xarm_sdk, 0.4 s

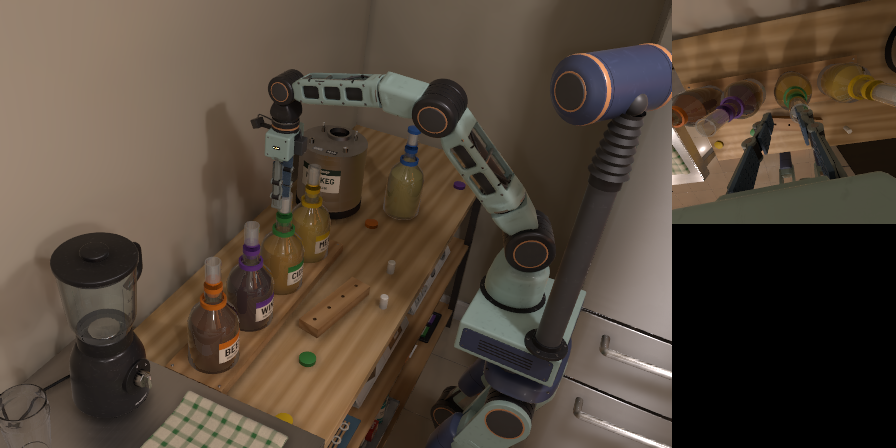R 607 76 315, 0 0 -100, 15 -99 0, 40. Base. Camera -106 1317 1219, 34 -75 -56, -88 -47 9
arm.set_servo_cartesian([607.4, 75.8, 315.1, -179.8, 0.0, 8.7])
arm.set_gripper_position(247)
base.move(0.0, 0.0, 0.0)

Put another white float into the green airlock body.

arm.set_servo_cartesian([600.7, 71.7, 312.0, -179.5, 0.4, 25.2])
base.move(-0.2, 0.2, 0.0)
